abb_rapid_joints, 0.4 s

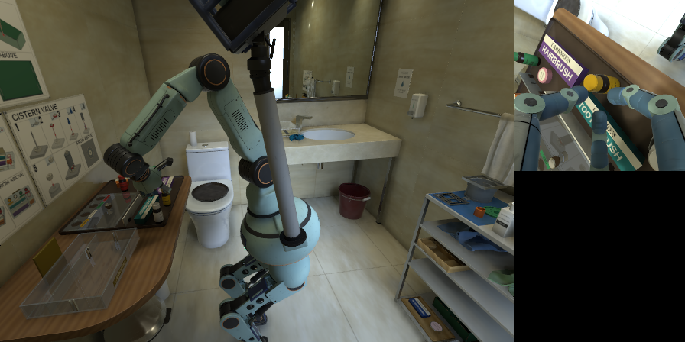R joints -26 7 115 -40 80 -45, 328 7 97, -10 -68 -73, -6 73 -68, 24, tips 0 -23 146, 16 9 145, -16 9 145. Torso joints 156. Base. Camera 72 838 516, -11 -90 -41, -99 13 -2
MoveAbsJ [-26.5,7.5,115.3,-39.8,79.9,-44.7], vmax, fine, tool0;
g_MoveTo 24.0;
Set_thumb [0.0,-22.6,145.7];
Set_index [16.2,9.3,144.8];
Set_middle [-16.4,9.3,144.9];
Set_torso [156.4];
Set_base [0.0,0.0,0.0];

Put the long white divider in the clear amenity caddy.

MoveAbsJ [-18.6,7.1,109.8,-29.3,76.6,-33.3], vmax, fine, tool0;
g_MoveTo 30.9;
Set_thumb [0.0,-23.7,146.7];
Set_index [20.6,11.5,146.1];
Set_middle [-20.8,11.4,146.1];
